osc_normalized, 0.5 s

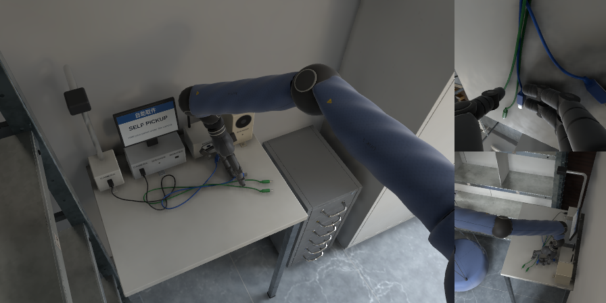R 845 -215 12, -40 -17 -90, 91 -18 -38, 35, tips 0 -60 177, 15 -5 167, -15 0 170. Base. Camera 166 247 1166, 53 -33 -78, -51 -86 2

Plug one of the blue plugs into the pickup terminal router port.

[-0.028, 0.008, -0.002, 0.000, 0.000, 0.000, 0.46, 0.000, 0.000, 0.000, 0.000, 0.003, 0.000, 0.000, 0.000, 0.000, 0.000, 0.000, 0.000]
